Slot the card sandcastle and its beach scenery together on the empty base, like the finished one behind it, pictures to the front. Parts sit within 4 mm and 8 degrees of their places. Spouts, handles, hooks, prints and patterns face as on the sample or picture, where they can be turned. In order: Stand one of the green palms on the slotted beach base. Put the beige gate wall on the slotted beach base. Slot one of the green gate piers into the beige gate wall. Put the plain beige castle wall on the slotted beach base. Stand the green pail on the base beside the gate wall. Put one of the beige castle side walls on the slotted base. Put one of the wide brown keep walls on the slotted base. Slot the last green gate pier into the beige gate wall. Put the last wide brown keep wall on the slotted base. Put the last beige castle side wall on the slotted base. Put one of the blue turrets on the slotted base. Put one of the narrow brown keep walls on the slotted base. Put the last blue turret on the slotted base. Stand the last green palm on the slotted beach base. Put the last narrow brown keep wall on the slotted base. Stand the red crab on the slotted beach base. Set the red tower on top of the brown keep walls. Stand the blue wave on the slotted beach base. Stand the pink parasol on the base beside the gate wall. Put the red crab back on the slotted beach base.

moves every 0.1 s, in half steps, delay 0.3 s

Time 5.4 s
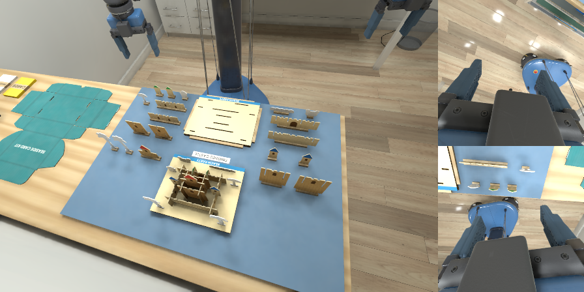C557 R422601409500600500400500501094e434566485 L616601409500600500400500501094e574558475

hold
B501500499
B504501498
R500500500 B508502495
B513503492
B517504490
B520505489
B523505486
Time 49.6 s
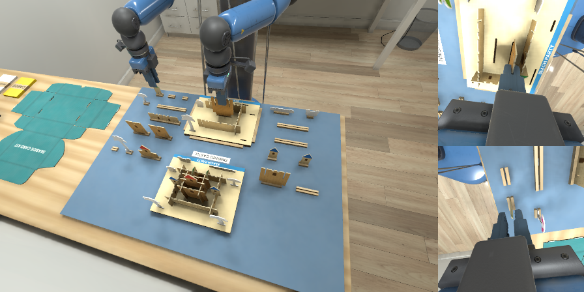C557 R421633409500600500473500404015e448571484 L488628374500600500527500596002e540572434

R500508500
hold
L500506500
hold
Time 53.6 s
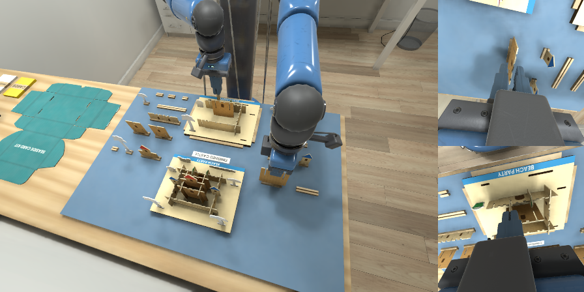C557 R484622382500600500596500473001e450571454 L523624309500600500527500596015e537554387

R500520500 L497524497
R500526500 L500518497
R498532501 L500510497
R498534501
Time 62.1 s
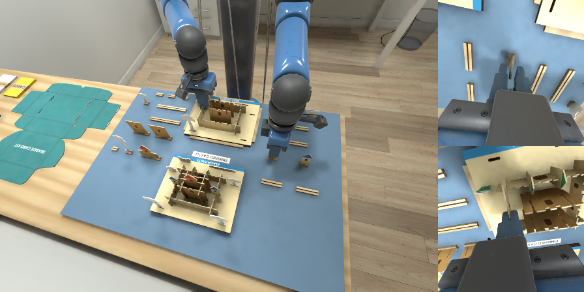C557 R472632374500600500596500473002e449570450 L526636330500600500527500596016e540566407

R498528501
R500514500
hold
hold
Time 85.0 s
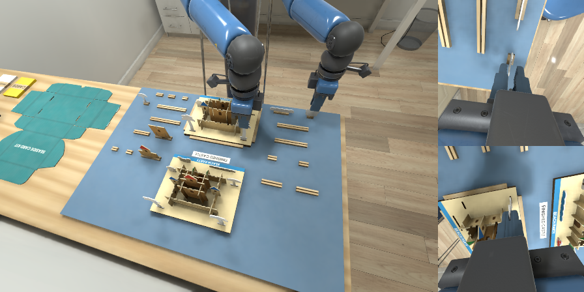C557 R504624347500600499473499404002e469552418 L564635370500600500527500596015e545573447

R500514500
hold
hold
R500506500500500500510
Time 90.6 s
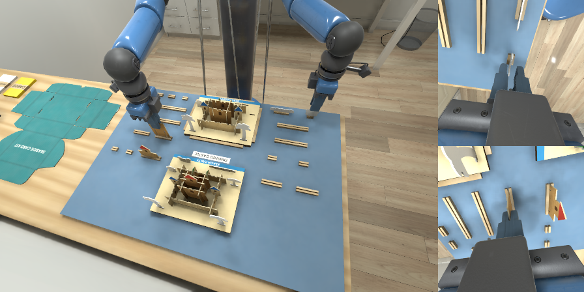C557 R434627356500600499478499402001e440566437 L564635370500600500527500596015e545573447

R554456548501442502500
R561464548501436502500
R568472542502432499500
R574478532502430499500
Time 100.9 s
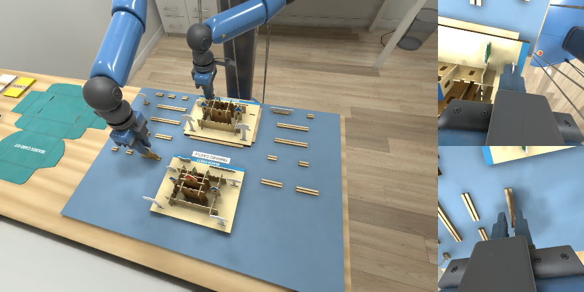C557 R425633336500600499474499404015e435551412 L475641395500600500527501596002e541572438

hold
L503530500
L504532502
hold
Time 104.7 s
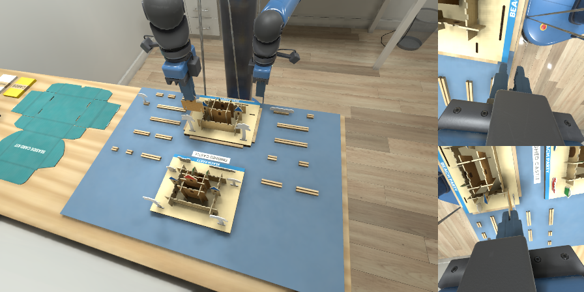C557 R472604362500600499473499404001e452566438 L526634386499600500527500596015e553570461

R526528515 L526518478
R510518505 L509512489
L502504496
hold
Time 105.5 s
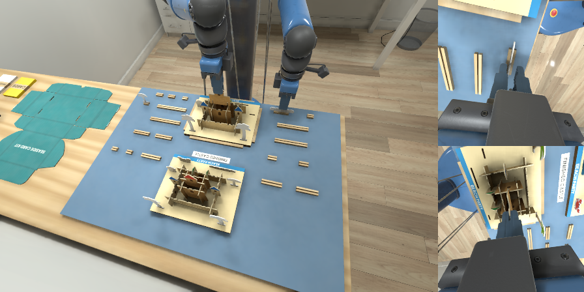C557 R486610370500600499473499404001e455568442 L540639377500600500527500596015e548572456

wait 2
R501504502 L499508498
R503508500 L497516497
R502510499 L497516497
R500512500 L499514498
R500520500 L500514500
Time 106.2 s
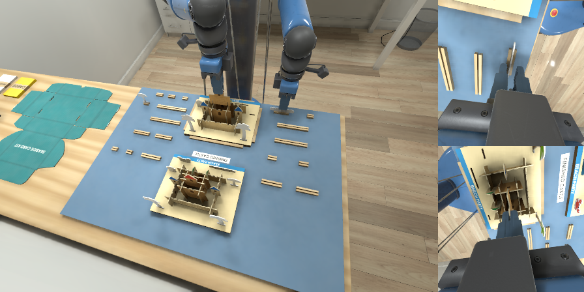C557 R486610370500600499473499404001e455568442 L540639376500600500527500596015e548572456

R500530500 L498514501
R500536500
R498536501 L500502500
R500524500
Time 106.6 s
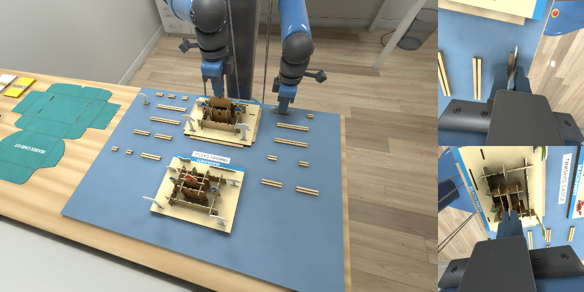C557 R487614370500600499473499404001e455568443 L540643376500600500527500596015e548572455

hold
hold
R500512500
R500516500
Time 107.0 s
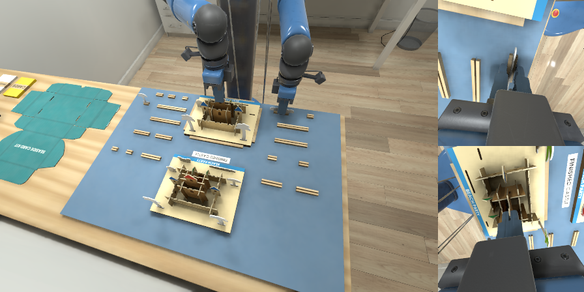C557 R486619370500600499473499404001e454568443 L540644376500600500527500596015e548572455

hold
hold
hold
R500508500
R498504501500500500511 L500500497500500500485
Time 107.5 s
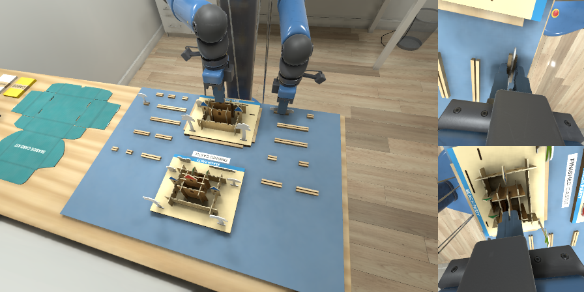C557 R487619370500600499473499404001e455568443 L540644376500600499527501596015e548572455

R498502501
hold
hold
hold
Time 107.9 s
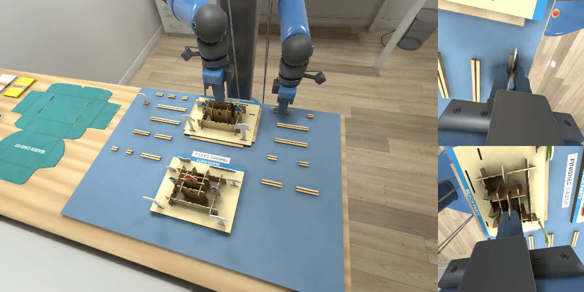C557 R486619369500600499473499404007e454568443 L540644376500600500527500596015e548572455

hold
R502496499
R502484499 L500496500
R500470500 L500488500
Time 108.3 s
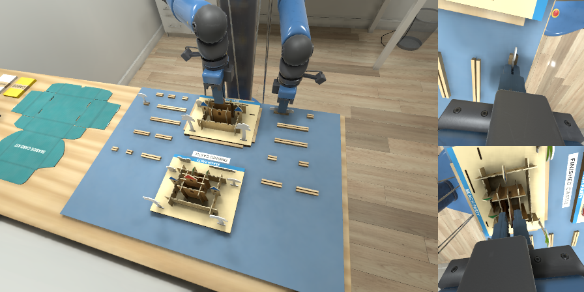C557 R486619370500600499473499404012e454568443 L540644376500600499527500596002e548572455

R495460504 L500478500
R485454507500500500503 L500472500
R456462516 L498474501
R428476527 L497478503
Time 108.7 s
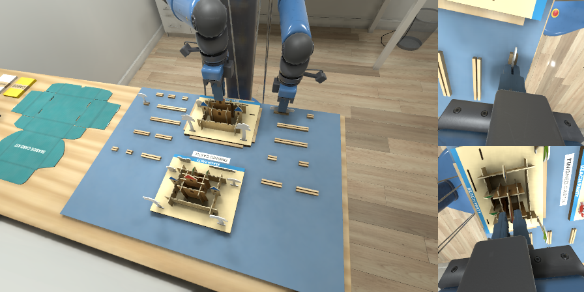C557 R486615370500600499473499404012e454568443 L540642376500600500527500596002e548572455

R412488533 L488484505
R406496535 L475488508
R405502536 L462492511
R406506535 L455494515
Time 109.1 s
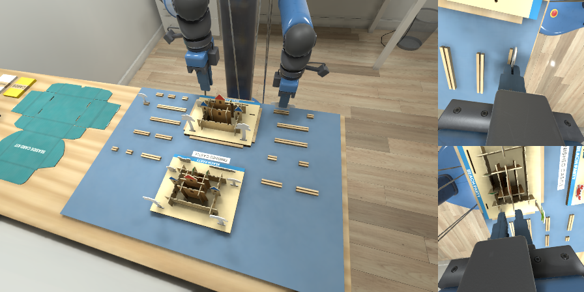C557 R472607375501600499473499404015e449570449 L539637376500600499527501596002e548572456

R406508535 L450496516
R406512535 L446498517
R408516534 L443500517
R408520534 L443502517
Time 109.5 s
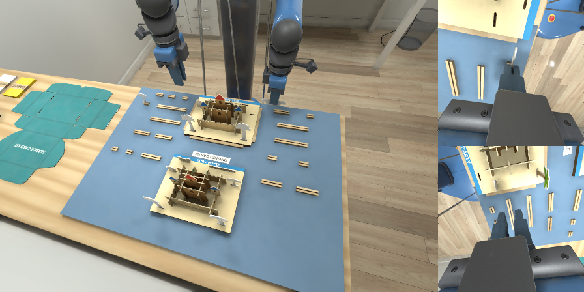C557 R451608383501600499473499404015e444572460 L529635379500600499527501596002e551571457

R408526534 L445502518
R409530532 L445504518
R411538531 L449506514
R417546529 L455508512
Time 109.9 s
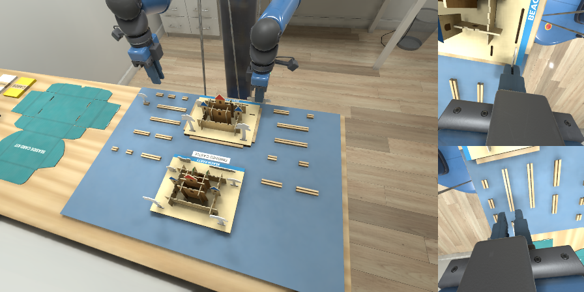C557 R431612390501600499473499404015e442573468 L517635383500600499527501596002e553572454

R431556524 L465510511
R449558517 L475510508
R471546509 L487508503
R488532505 L494508500
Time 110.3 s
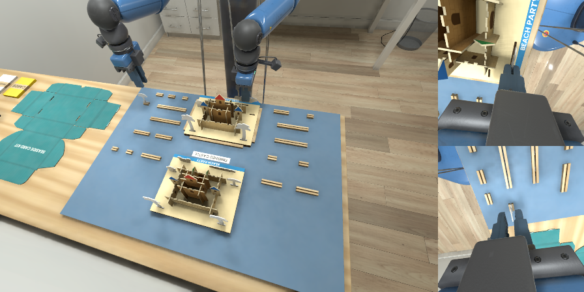C557 R414621396501600499473499404015e443573470 L507637386500600499527501596002e554572452

R497516500
R500504500
L501500502
hold
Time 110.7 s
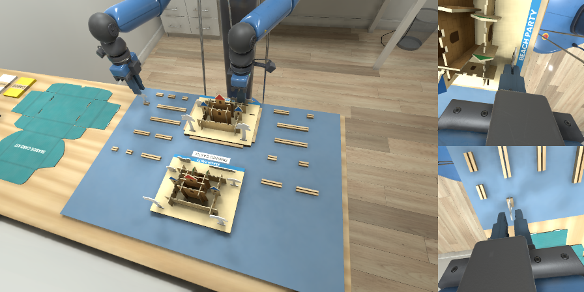C557 R409630398501600499473499404015e443573471 L505639387500600500527500596002e553572450

hold
hold
hold
L501498502
hold
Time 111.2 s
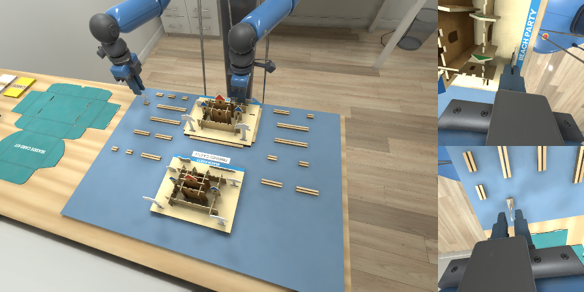C557 R409630398500600499473499404015e443573471 L505639387500600499527500596002e553572450

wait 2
R498508501 L498504501
R498516501 L498510501
R498520501 L500512500
R500522500 L499512498
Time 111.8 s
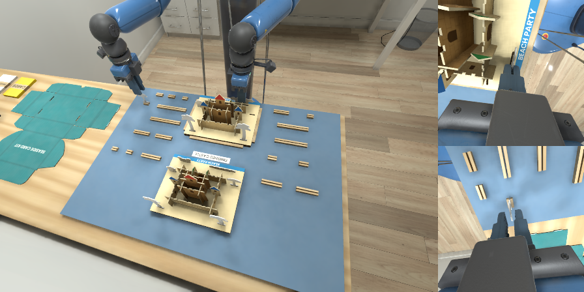C557 R409630398500600499473499404015e443573471 L505639387500600499527500596002e553572450

R500520500 L500516500
R500514500 L501522502
R499508498 L501528502
L498526501
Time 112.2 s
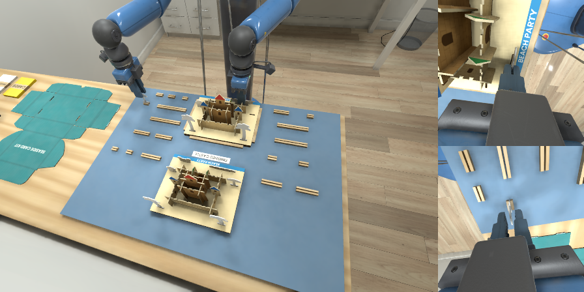C557 R409635398500600499473499404015e443573471 L505642387500600499527501596002e553572450

L500526500
hold
L501520502
hold
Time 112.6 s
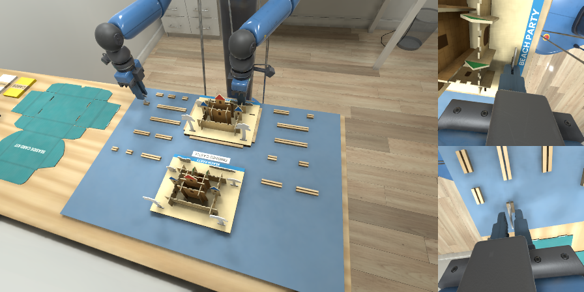C557 R409636399500600499473499404015e443573471 L505644387500600499527501596002e553572449

hold
hold
hold
R499500496
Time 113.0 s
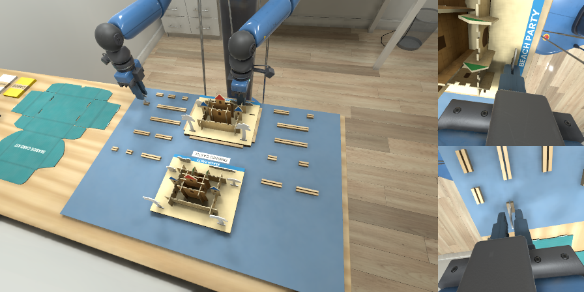C557 R409636398500600499473499404015e443573471 L505644387500600499527501596002e553572449

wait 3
L500522500
L500524500
hold
hold
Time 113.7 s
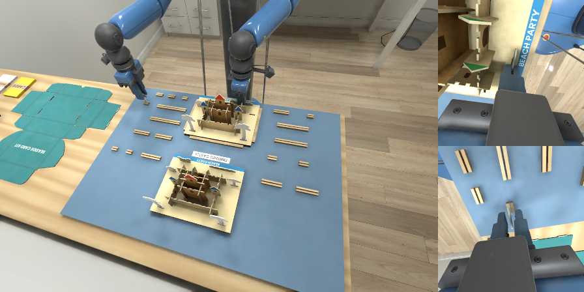C557 R408636398500600499473499404015e443573470 L505644387500600499527501596002e553572449

L500514500
R499502496500500500485 L500504500500500500510
L500502500
hold
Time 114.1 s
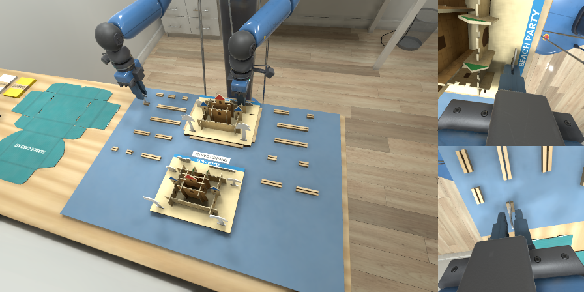C557 R409636398500600499473499404015e443573470 L505644387500600499527501596002e553572449

hold
hold
R499498496500500500500
R499496496
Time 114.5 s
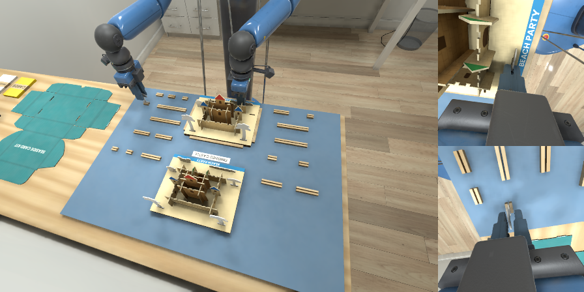C557 R408637398500600499473499404003e443573471 L504644387500600499527501596011e553572449

R499484496 L501498502
R500466497 L501492502
R503438497 L500482500
R510416499 L501474502500500500503
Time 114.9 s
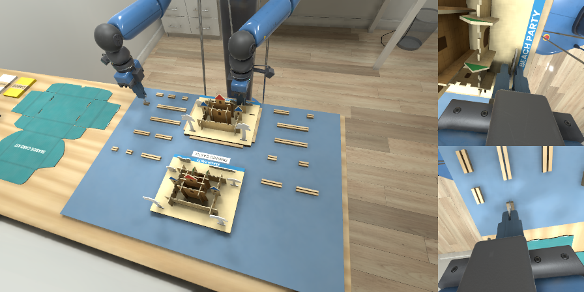C557 R409636398501600500473500404002e443573470 L505644387500600499527501596011e553572449

R527410495 L504466499
R546416490 L509460498
R568442484 L515458495
R587470479 L520458493
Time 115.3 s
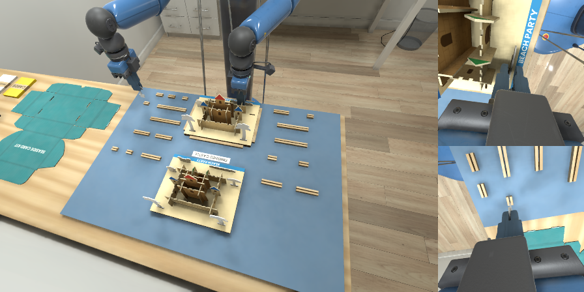C557 R409623398500600499473499404002e443573471 L505641387500600499527501596012e553572450

R598488477 L528460492
R601498477 L535464491
R603502476 L539468490
R603500476 L541470489
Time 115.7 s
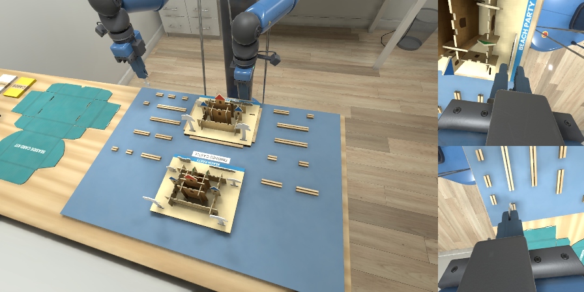C557 R426610394500600499473499404002e443573469 L509630386500600499527501596015e554572453

R603500476 L544474486
R603502476 L545478485
R603500476 L546480487
R604500477 L548484488
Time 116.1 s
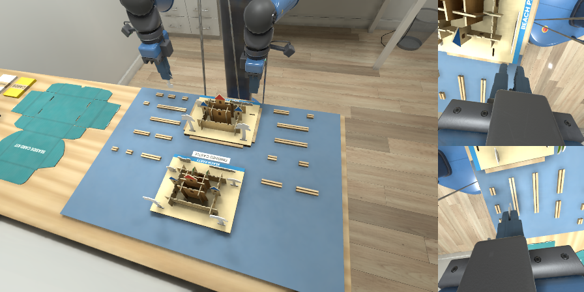C557 R446610389500600499473499404002e443573466 L516624384500600499527501596015e554571455

R604500477 L549486487
R603500476 L548488485
R604500474 L550490484
R603502476 L551492486
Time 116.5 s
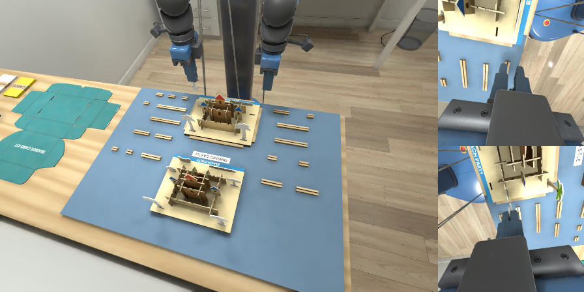C557 R468610384500600499473499404002e446572458 L527619381500600499527501596015e552571457

R601504477 L548494485
R597510478 L546498487
R585534480 L541500489
R569562483 L535500489
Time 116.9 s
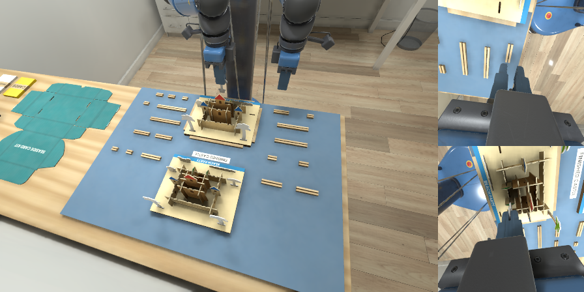C557 R494610378500600499473499404002e457568445 L539617377500600499527501596015e548572456

R546576490 L528500492
R526576494 L520502496
R510558497 L510504497
R503538500 L503504497
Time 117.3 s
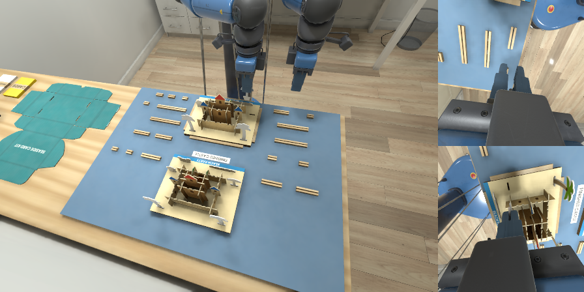C557 R510617374500600500473500404002e464565440 L547617375500600499527501596015e546572454

R498518501
hold
R500500500
hold
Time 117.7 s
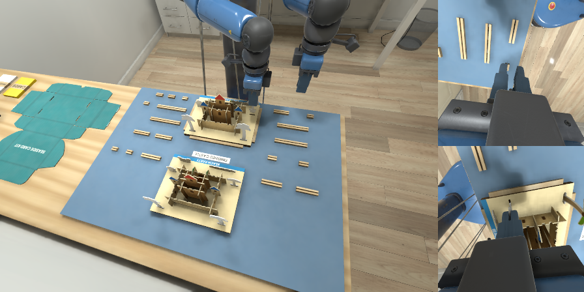C557 R514631373500600499473500404002e466564438 L550618374500600499527501596015e546572453

hold
R498504501
R500510503
R500512503
R500512500
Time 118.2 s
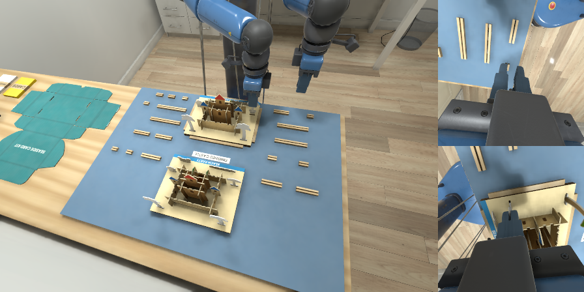C557 R514631373500600499473499404002e466564438 L550618374500600499527501596015e546572453

R500516500
R500522500
R500526500
R500524500
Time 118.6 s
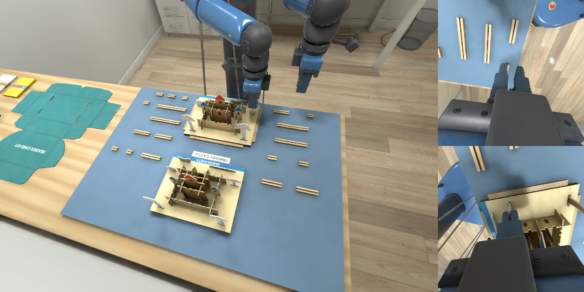C557 R513634374500600499473499404002e466563438 L550617374500600499527501596015e546572453

R500526500
hold
hold
L503502495
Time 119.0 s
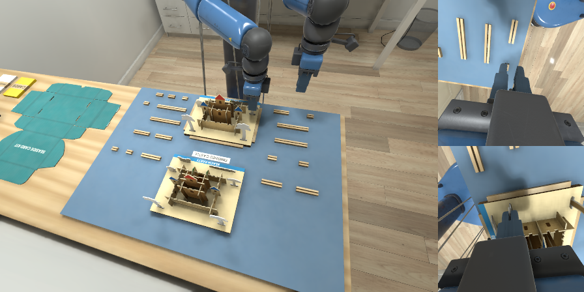C557 R513636374500600499473499404002e467563437 L550617375500600499527501596015e546572453

R498522501
R498512501
R498502501500500500510
R498500501
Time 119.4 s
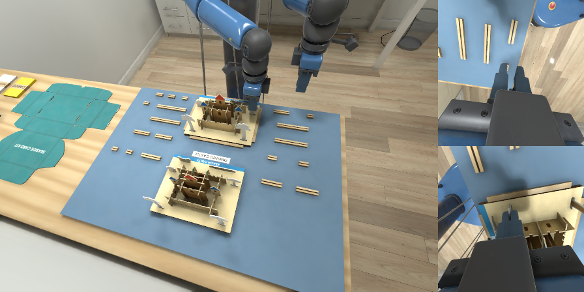C557 R514636374501600499473500404002e467563437 L550617375500600499527501596015e546572453

hold
hold
R500496500
R500484500
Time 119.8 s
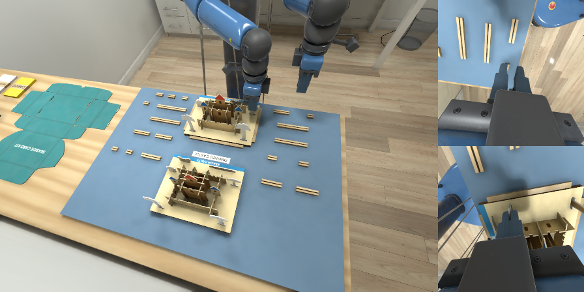C557 R514636374501600499473500404011e466564438 L550618374500600499527501596015e546572453

R497468503
R486452512
R470442526500500500503
R447446543
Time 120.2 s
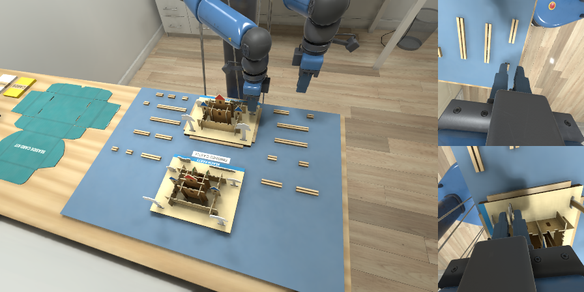C557 R513634374501600499473499404012e466564438 L550617374500600499527501596015e546572453

R430458557
R423470563
R419478566501500502500
R419484566
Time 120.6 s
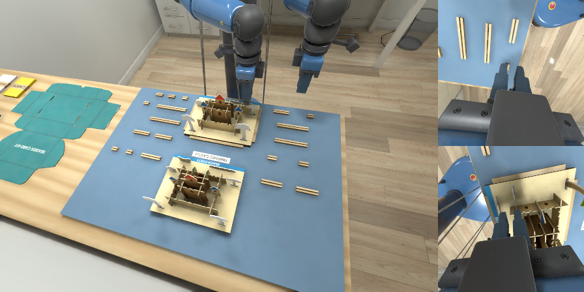C557 R507623379501600499473499404012e460568445 L550618374500600499527501596015e546572453

R419490566
R417494566
R419496566
R424500562
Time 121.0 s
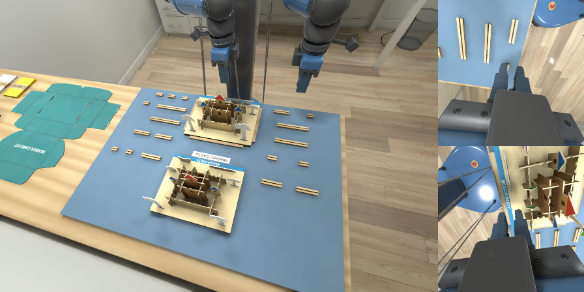C557 R489618393501600499473499404015e448572461 L550617374500600499527501596015e546572453

R433502554
R456504538
R476506521
R489504509
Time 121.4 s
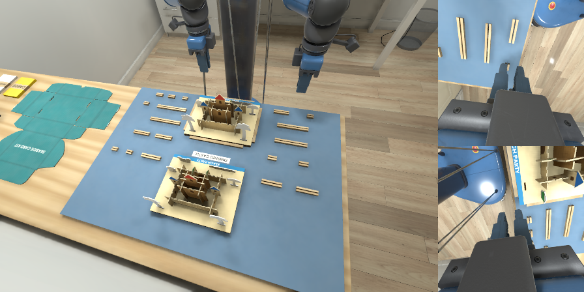C557 R470617409501600499473499404015e437572483 L550617374500600499527501596015e546572453

R497502500
hold
hold
hold
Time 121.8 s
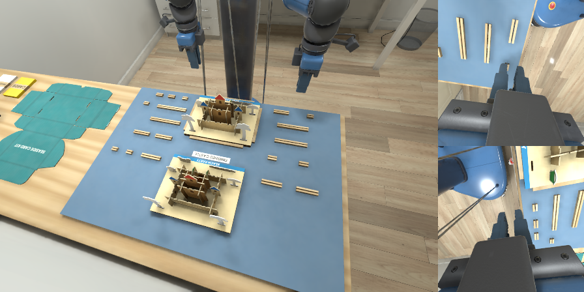C557 R465618413501600499473499404015e436571487 L550617374500600499527501596015e546572453

hold
R501500502
R500500503
hold
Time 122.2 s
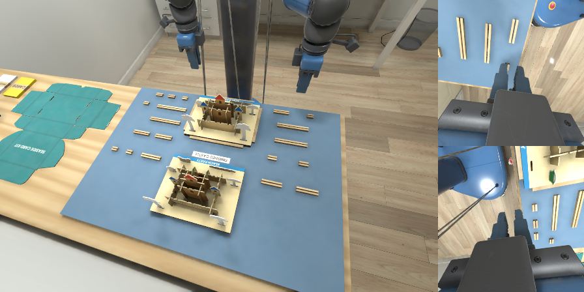C557 R465618413500600499473499404015e436571487 L550618374500600499527501596015e546572453

hold
hold
B497500500
B487500500
B472500500
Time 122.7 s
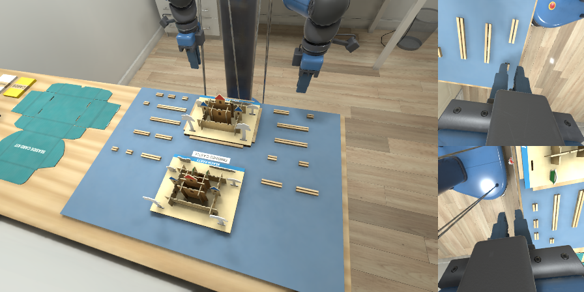C557 R465618413500600499473499404015e436571488 L550618374500600499527501596015e546572453

B459500500
B449500500
B443500500
B441500500
